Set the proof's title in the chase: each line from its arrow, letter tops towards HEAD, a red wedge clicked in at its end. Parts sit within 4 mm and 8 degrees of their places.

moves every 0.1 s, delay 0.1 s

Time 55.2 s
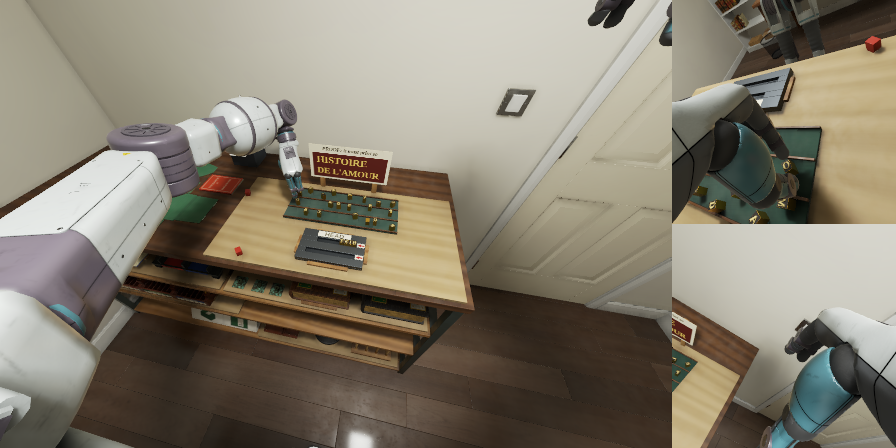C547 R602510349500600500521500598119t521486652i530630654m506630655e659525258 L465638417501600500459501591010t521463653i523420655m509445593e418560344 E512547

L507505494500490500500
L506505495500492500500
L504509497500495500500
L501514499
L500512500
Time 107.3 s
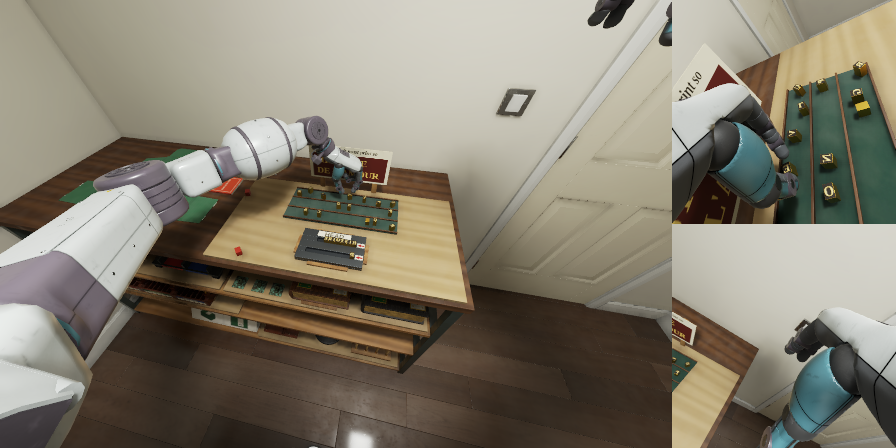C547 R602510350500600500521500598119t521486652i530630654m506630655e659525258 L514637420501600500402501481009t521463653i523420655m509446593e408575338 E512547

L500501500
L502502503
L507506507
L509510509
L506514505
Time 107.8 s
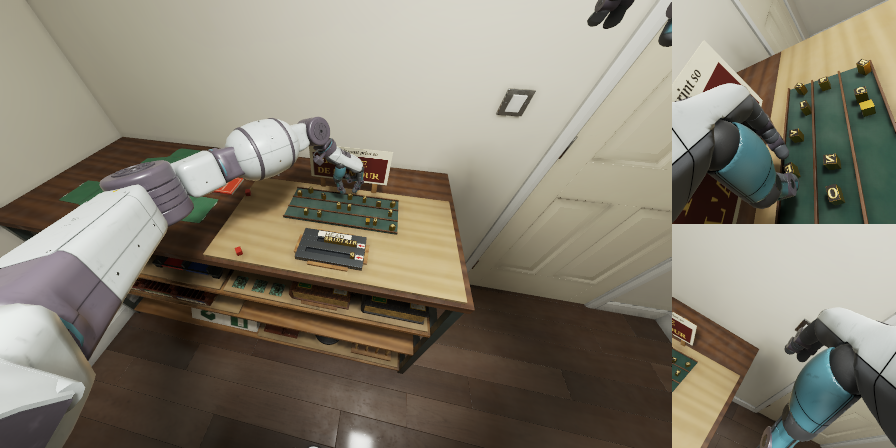C547 R602510350500600500521500598119t521486652i530630654m506630655e659525258 L516639422501600500402501481009t521463653i523420655m509446593e412576339 E512547

L501514501e504503501
L499510500500500500500
L499505500
hold
hold
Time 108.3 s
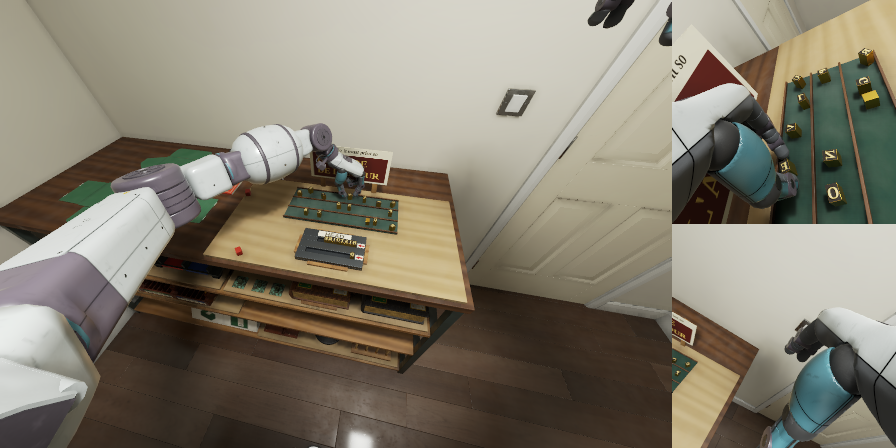C547 R602510350500600500521500598119t521486652i530630654m506630655e659525258 L516644422501600500402501481009t521463653i523420655m509446593e414577339 E512547

hold
hold
Lt500498500i500504500
Lt500496500i501506500
Li501506500
Lt500496500i501506500
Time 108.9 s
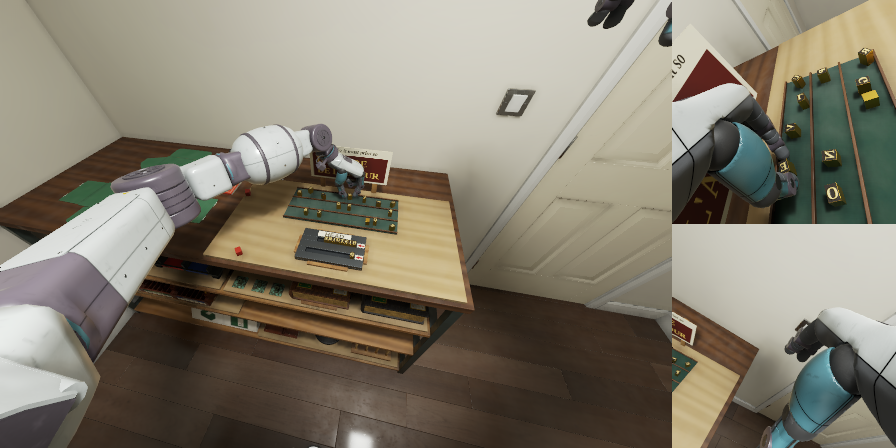C547 R602510350500600500521500598119t521486652i530630654m506630655e659525258 L516644422501600500402501481005t522461653i524424655m509446593e414577339 E512547

Lt500501500i500502499
Lt500496499i500506498m500500499
Lt501491498i501509497m500500496
Lt501488497i502511497
L500498500m500500496
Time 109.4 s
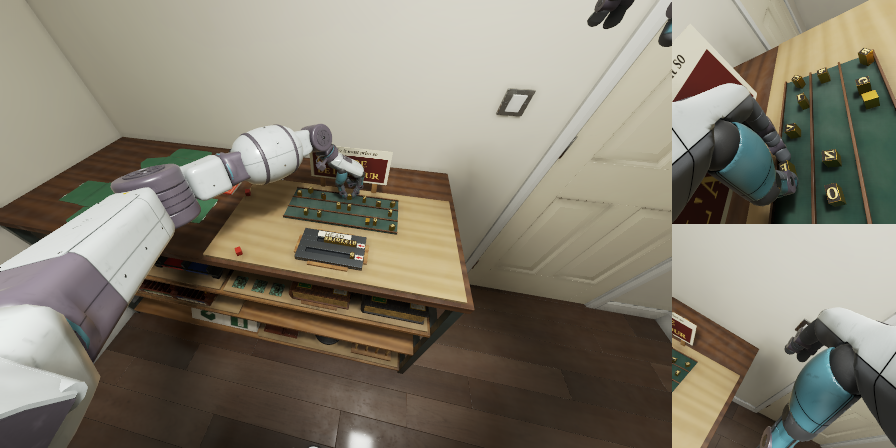C547 R602510350500600500521500598119t521486652i530630654m506630655e659525258 L516644422501600500402501481003t521460653i524427655m509446590e413577339 E512547

L500494500t501488497i502512497m500500496
L500488500m500500496
L500482500m500500496
L499482497500498500500m500500496
L499488488500494500500
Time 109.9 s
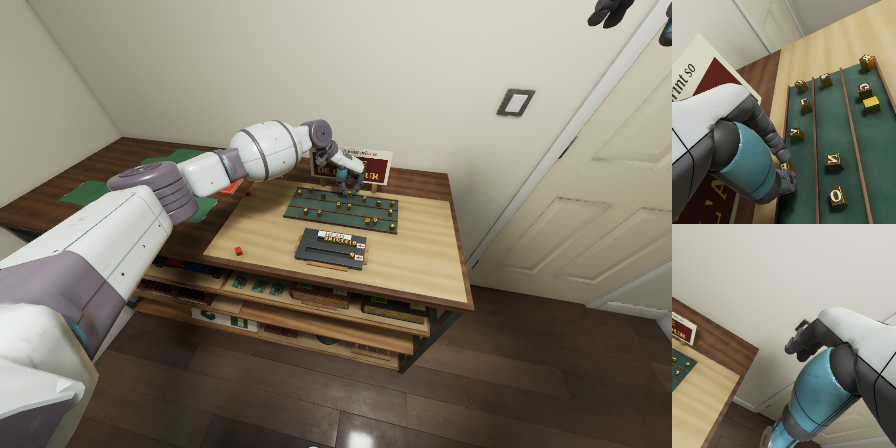C547 R602510350500600500521500598119t521486652i530630654m506630655e659525258 L516638422501600500402501480002t521459653i524427655m509446584e411575339 E512547

L498496476500488500500m500500496
L497498463499481500500e461492487
L497497453499477499500e459496483
L497496449500476499500m500499498e464509479
L497498449500476499500
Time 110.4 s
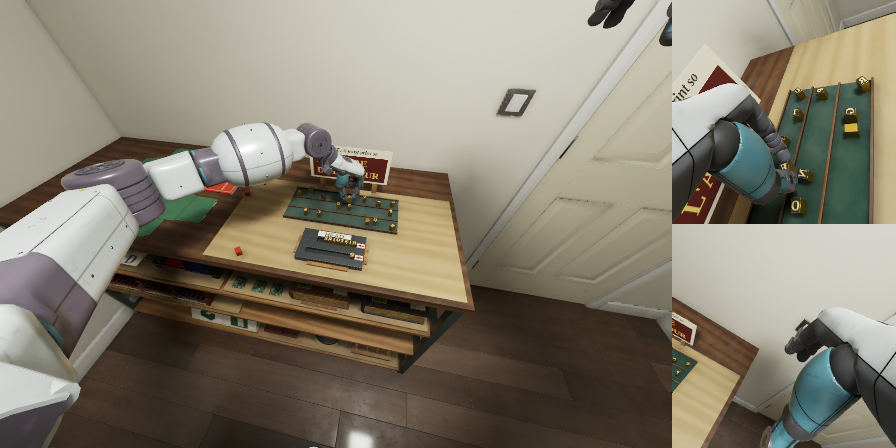C547 R602510349500600500521500598119t521486652i530630654m506630655e659525258 L515635405501600500413501451002t521459653i524427655m509446580e393574331 E512547

L498499451499475500500
L498499452499475500500
L498500452499475500500
L497501451500475500500
L496501451500475501500e501515494
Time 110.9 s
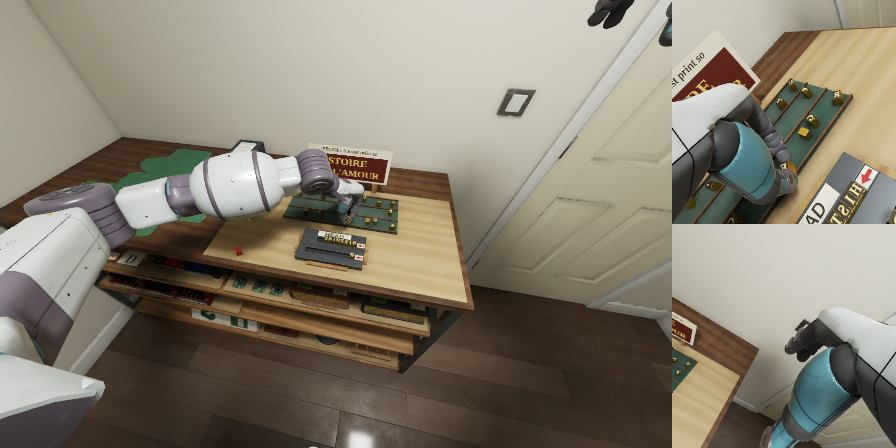C547 R602510350500600500521500598119t521486652i530630654m506630655e659525258 L513634378502600500444502417002t521459653i524427655m509445579e385582323 E512547

L496501453499476501500e506515498
L498501459499479501500e510515500
L498503467499483501500e512514501
L499502477499488502500
L499505485499493502500
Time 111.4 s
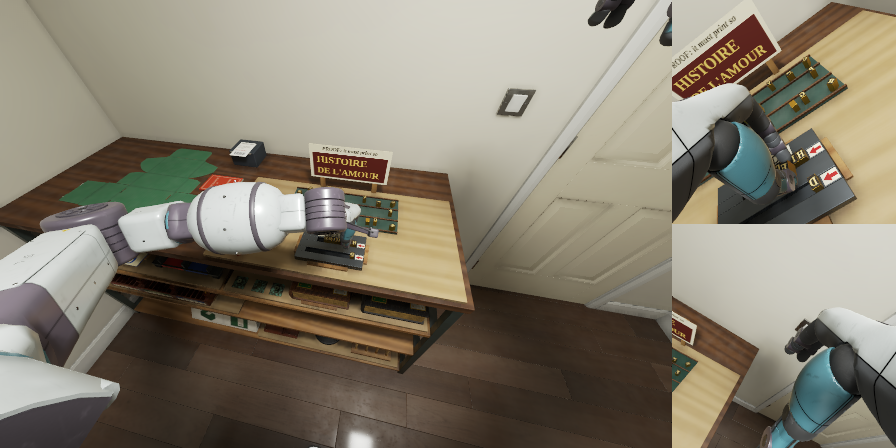C547 R602510349500600500521500598119t521486652i530630654m506630655e659525258 L511634356503600501479502402002t521459653i524427655m509445579e388589322 E512547

L500506493499497501500
L500505499499499501500
Lt503489497m500499500
hold
hold
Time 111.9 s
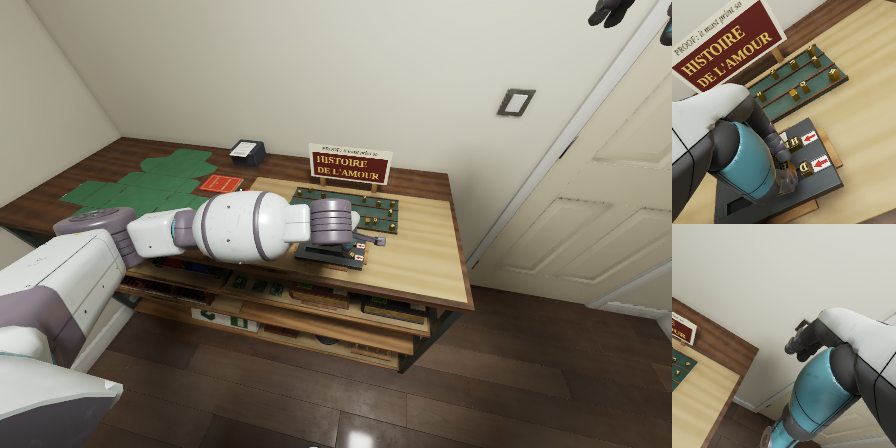C547 R602510349500600500521500598119t521486652i530630654m506630655e659525258 L511636354502600500484500401003t522459653i524427655m509444579e389590322 E512547

L500501500500499500500
L500503500500497500500
L501505501500495500500
L501506501500495500500
L500506500
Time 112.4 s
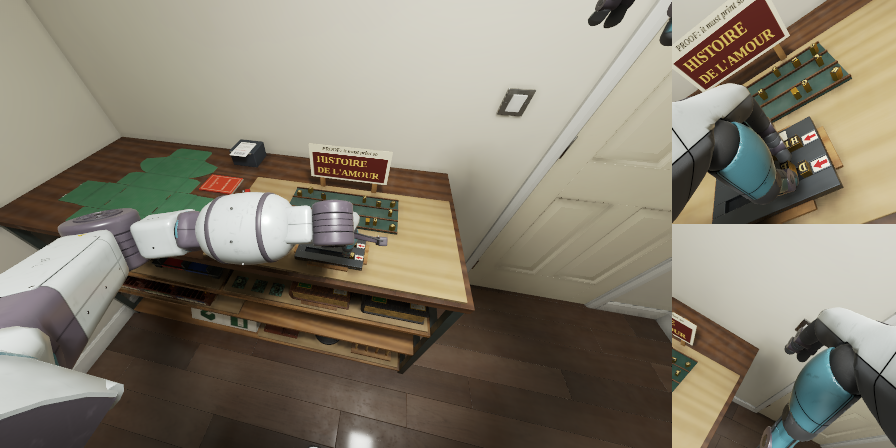C547 R602510349500600500521500598119t521486652i530630654m506630655e659525258 L511638354502600500489500401003t522459653i524427655m509444579e391592322 E512547

L499506500
L499505500
L500505500
L502505500
L503505500
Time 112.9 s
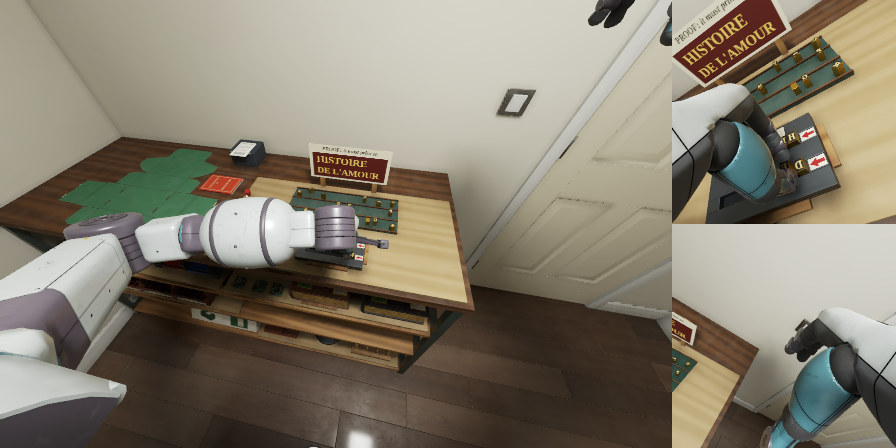C547 R602510349500600500521500598119t521486652i530630654m506630655e659525258 L511641354502600500490500400003t522459653i524427655m509444579e391594321 E512547

L503504500
L502503499
hold
hold
hold
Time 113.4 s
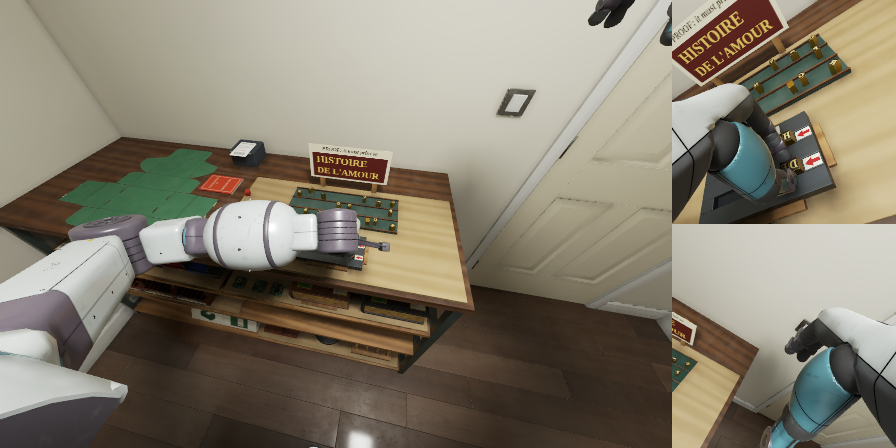C547 R602510349500600500521500598119t521486652i530630654m506630655e659525258 L512642354502600500490500400003t522459653i524427655m509444579e392595321 E512547

Lt501491497i501509497
Lt500496499i500503499
Lt500501500i500499500
hold
Li500499500
Lt501501500i500499500
Lt501503500i500497500
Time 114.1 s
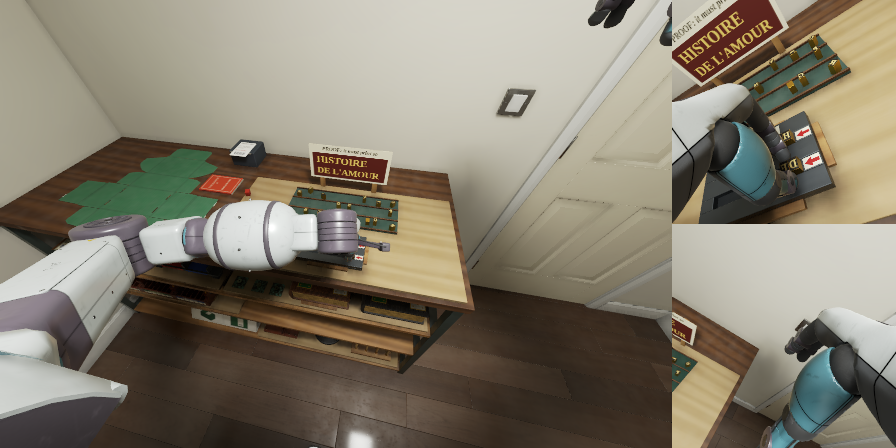C547 R602510349500600500521500598119t521486652i530630654m506630655e659525258 L512642354502600500490500400006t522461653i524425655m509444579e392595321 E512547

Lt500505500i499493500m500500502
Li499493499m500502508
Lt500501500i499494499m500501506
Lt500499500i500498500m500501508
L500497501i500501500m499499505
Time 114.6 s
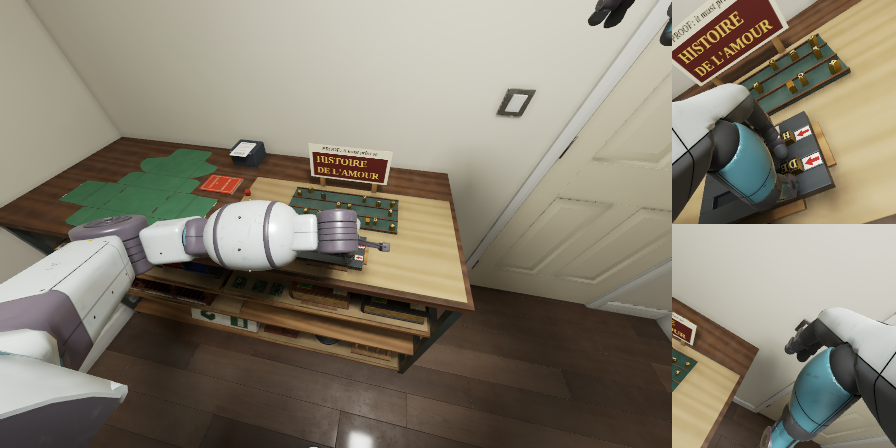C547 R602510349500600500521500598119t521486652i530630654m506630655e659525258 L512642354502600500490500400013t522465653i523418655m509445586e392595321 E512547

L500492500
L500487500i500502500m500500503e501492505
L500484501m500500502e502490506
L504487508i500501500m500500502
L510492517m500500502
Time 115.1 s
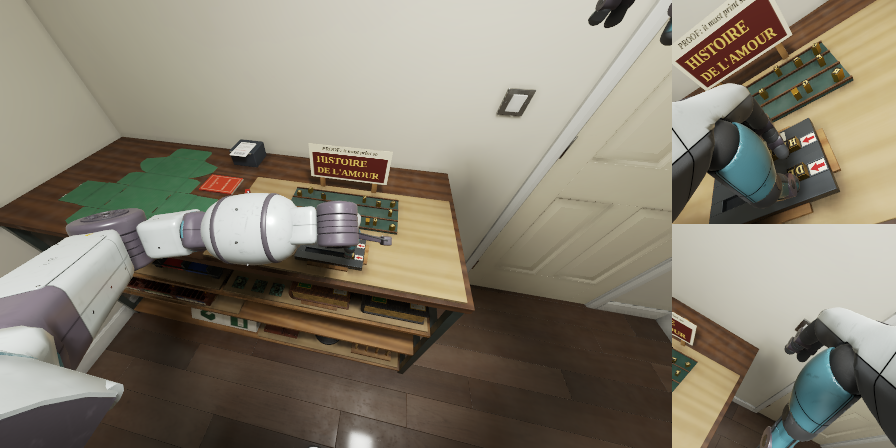C547 R602510349500600500521500598119t521486652i530630654m506630655e659525258 L513636355502600500490501400011t522464653i523420655m508445591e393592323 E512547

L518496529500499500500
L524497539e527497515
L527500543500499500500e530496516
L527501543e530497515
L524503539501499500500e527499512
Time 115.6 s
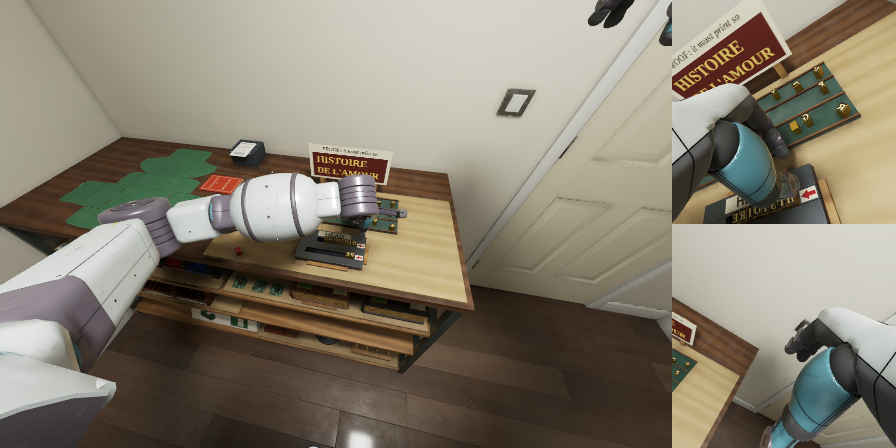C547 R602510349500600500521500598119t521486652i530630654m506630655e659525258 L525635374501600499491499400011t522464653i523420655m509445592e407590331 E512547

L520504533e523500509
L514504525e517500505
L510505516e511501503
L505503508
hold
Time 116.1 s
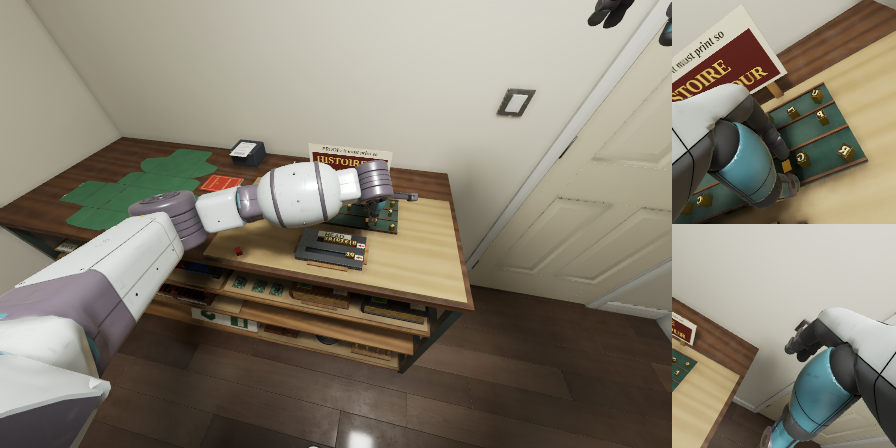C547 R602510350500600500521500598119t521486652i530630654m506630655e659525258 L532638386501600500492500400011t522464653i523420655m509445593e416590334 E512547

hold
hold
L496504507500499499500
L493508512500498499500
L494512509
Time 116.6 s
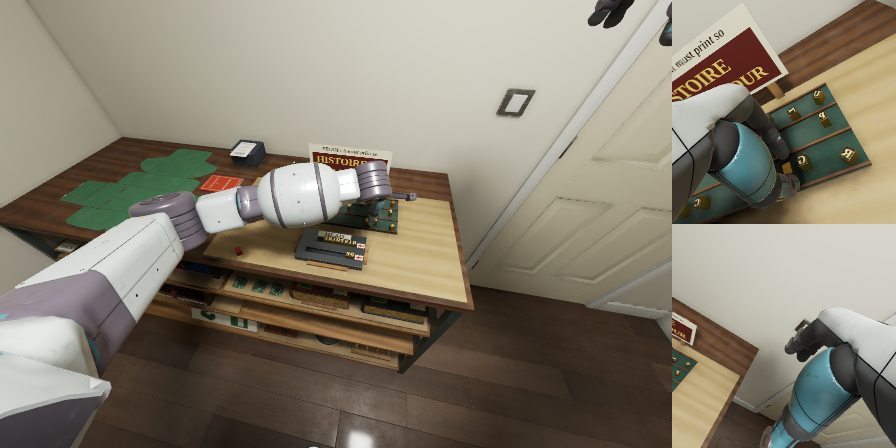C547 R602510349500600500521500598119t521486652i530630654m506630655e659525258 L531639389502600500494500400011t522464653i523420655m509445593e414591333 E512547

L498514504
L500512501
L501507499
hold
L500501500
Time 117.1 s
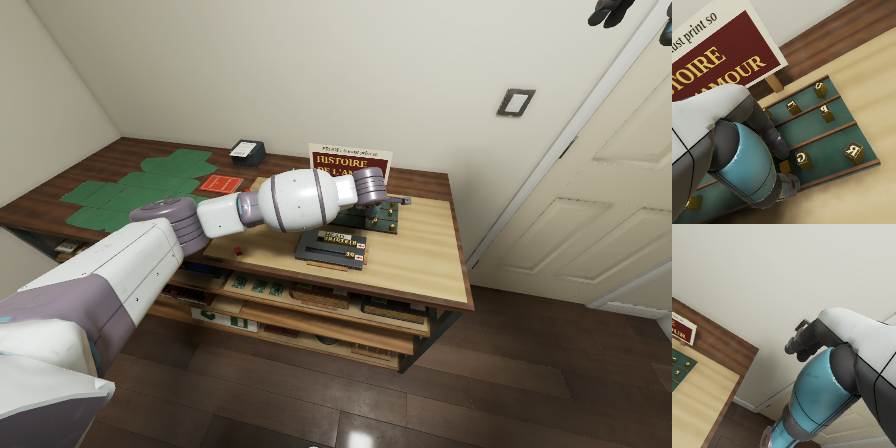C547 R602510349500600500521500598119t521486652i530630654m506630655e659525258 L530644389502600500494500400011t522464653i523420655m509445593e414593332 E512547

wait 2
Lt500498500i500501500
Lt499495500i500504500
Li500504500
Lt499495500i500505500
Lt500495500i500505500
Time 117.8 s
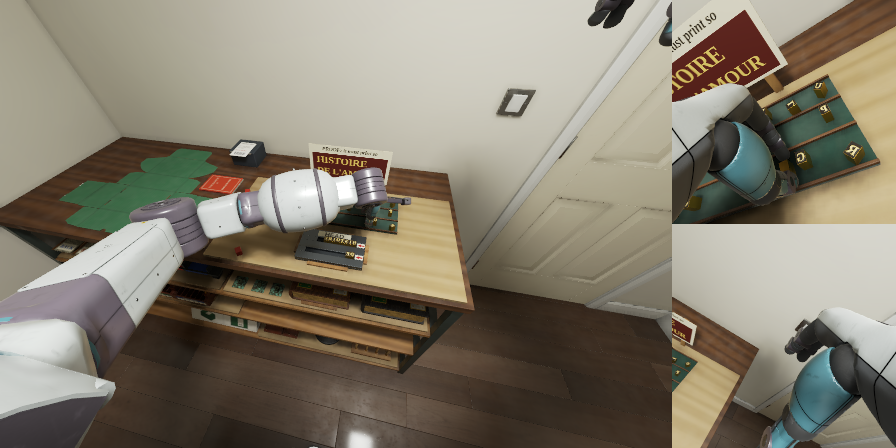C547 R602510349500600500521500598119t521486652i530630654m506630655e659525258 L530644390502600500494500400005t521460653i524424655m509445593e415593332 E512547

Lt500499500i500501500
Lt501496498i501504498m500500499
Lt501491497i501508497m500501496
L500500500t502488496i502511496
L500495500t501489497m500500496
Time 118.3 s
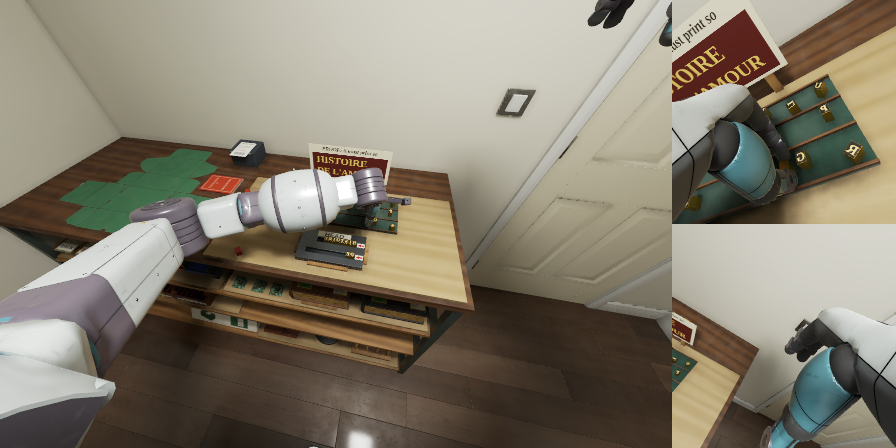C547 R602510349500600500521500598119t521486652i530630654m506630655e659525258 L530644390502600500494500400002t521458653i524425654m509446589e414593332 E512547

L500489500m500500496
L500484500m500500496e500490505
L499481498i501510497m500500496
L495485491
L488493481500501501500m500500496
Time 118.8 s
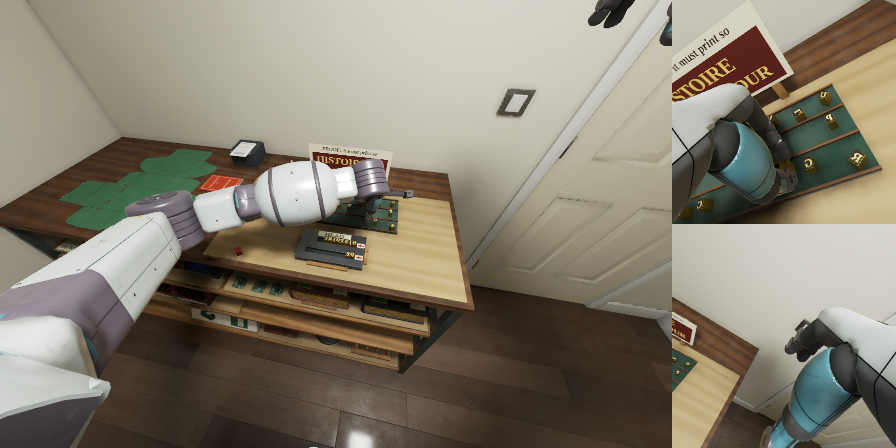C547 R602510349500600500521500598119t521486652i530630654m506630655e659525258 L529636388503600500494501400002t521458653i524426654m509445584e413590333 E512547

L479497468500503501500
L472497458500504500500m500500496e464499486
L469498453499504500500e461497484
L470499453499504500500e463498482
L474500458499504500500m500499499e468499483
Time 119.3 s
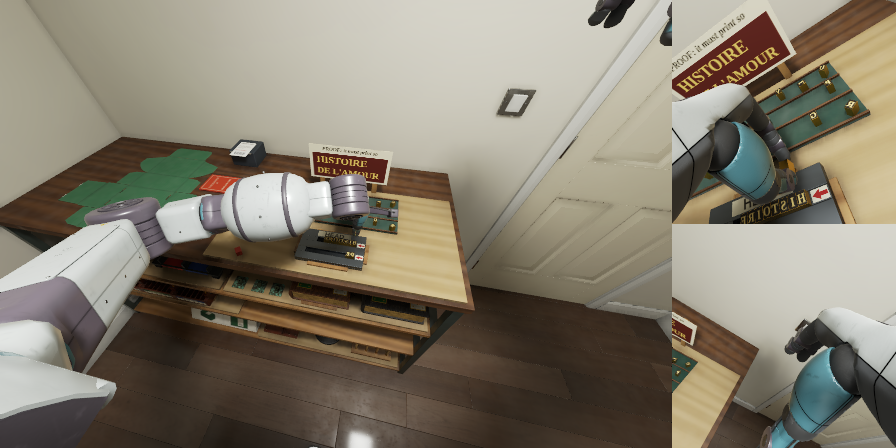C547 R602510349500600500521500598119t521486652i530630654m506630655e659525258 L516635367502600501487502401002t521458653i524426654m509445579e395590326 E512547

L479502464499503501500e474498485
L484503474499502501500e482499489
L489502484
L494506491498501501500
L499505498
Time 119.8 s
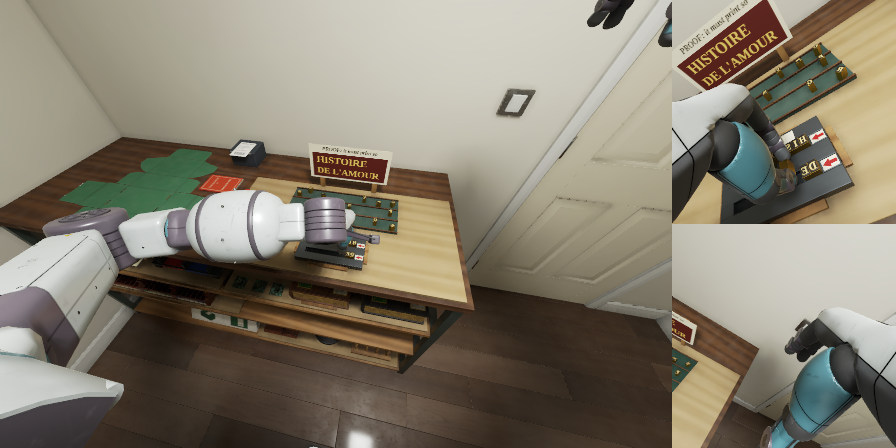C547 R602510349500600500521500598119t521486652i530630654m506630655e659525258 L508636354502600501484501401002t521458653i524426654m509445579e386589320 E512547

hold
L501501500500500500500
hold
hold
hold
L500503500500499500500
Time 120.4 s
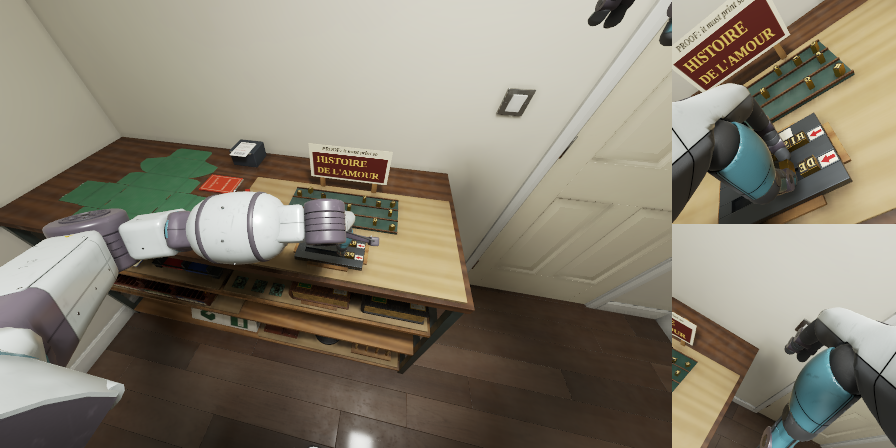C547 R602510349500600500521500598119t521486652i530630654m506630655e659525258 L508637354501600500483500401002t521458653i524426654m509445579e386590320 E512547

L500505500500497500500
L500506500500497500500
L500505500500498500500
L500505500
L500505500
